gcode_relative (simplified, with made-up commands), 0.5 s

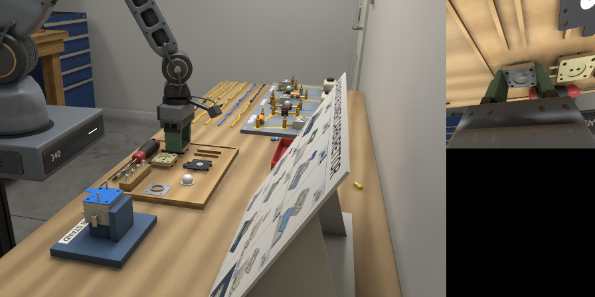R 409 120 852, 0 0 -100, -7 -100 0, 52. Base. Camera 707 -832 1221, -18 92 -36, 98 20 1

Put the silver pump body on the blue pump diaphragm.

G91 G1 X-0.4 Y-44.8 Z40.9 A0.0 B-0.1 C0.2 S47.8
